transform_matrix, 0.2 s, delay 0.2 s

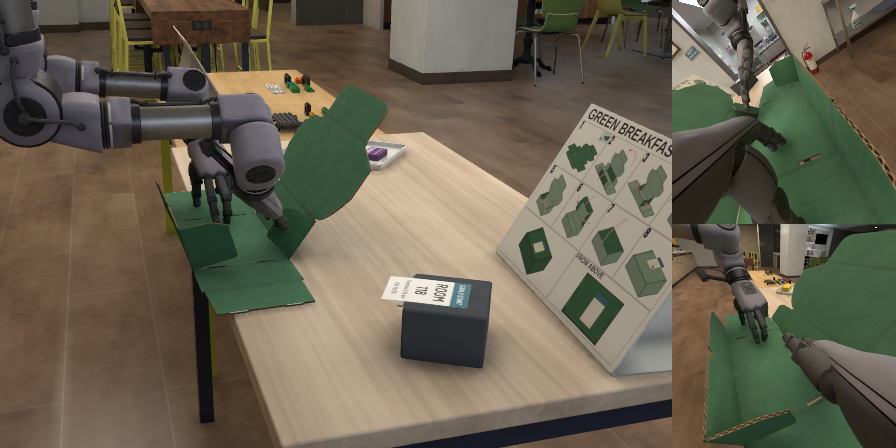R 331 -103 859, -44 26 -86, 65 75 -11, 29, tips 56 104 74, 30 143 97, 5 153 102, -20 146 97, -44 122 85. L 330 143 815, 2 -3 -100, -28 96 -4, 96, tips 15 14 122, 26 -106 124, 5 -107 125, -11 -40 66, -27 -37 60. Base. Camera 157 -1343 1345, 26 90 -35, 96 -28 1
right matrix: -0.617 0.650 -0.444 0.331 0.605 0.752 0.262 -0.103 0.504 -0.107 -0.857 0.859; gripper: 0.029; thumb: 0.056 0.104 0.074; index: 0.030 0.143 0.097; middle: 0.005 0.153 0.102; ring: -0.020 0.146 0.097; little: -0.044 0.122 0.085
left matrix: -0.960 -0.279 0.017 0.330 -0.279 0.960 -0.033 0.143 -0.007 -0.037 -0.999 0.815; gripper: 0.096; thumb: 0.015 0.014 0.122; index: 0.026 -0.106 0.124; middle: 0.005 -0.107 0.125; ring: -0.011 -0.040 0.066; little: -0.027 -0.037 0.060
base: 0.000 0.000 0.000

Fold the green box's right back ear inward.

right matrix: -0.730 0.482 -0.485 0.333 0.466 0.869 0.163 -0.173 0.500 -0.107 -0.859 0.860; thumb: 0.056 0.104 0.075; middle: 0.005 0.153 0.101; ring: -0.020 0.145 0.098; little: -0.044 0.122 0.086
left matrix: -0.959 -0.284 -0.012 0.322 -0.284 0.959 0.000 0.147 0.011 0.003 -1.000 0.799; gripper: 0.090; thumb: 0.015 0.007 0.124; middle: 0.005 -0.080 0.128
